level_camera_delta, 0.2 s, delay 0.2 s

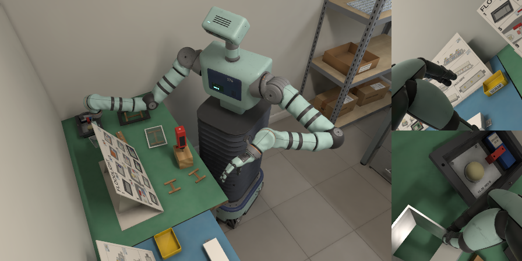R -560 1103 1087, 21 86 -47, -47 51 72, 0, tips 12 33 105, 14 42 105, 5 38 52. L 99 955 682, -36 89 -28, 70 45 55, 81, tips 13 10 103, 18 -89 104, 3 -89 105. Base. Camera 1165, -3 71 70, 100 4 0

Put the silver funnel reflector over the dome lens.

R490447511504505499500t501511497i501497498m500500501 L500500500t500500500 B500500500
